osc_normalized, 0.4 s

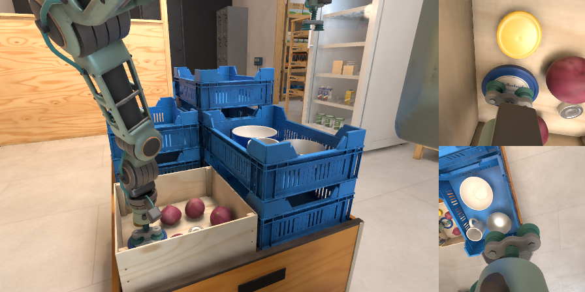R 624 -215 895, 0 0 -100, 0 -100 0, 40. L 537 319 392, 0 1 -100, -8 -100 -1, 0. Camera 4 342 816, 87 -36 -33, -39 -92 -1

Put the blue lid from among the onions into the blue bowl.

[0.000, 0.000, 0.000, 0.000, 0.000, 0.000, -1.00, 0.005, -0.025, 0.210, -0.009, -0.003, -0.028, 1.00]
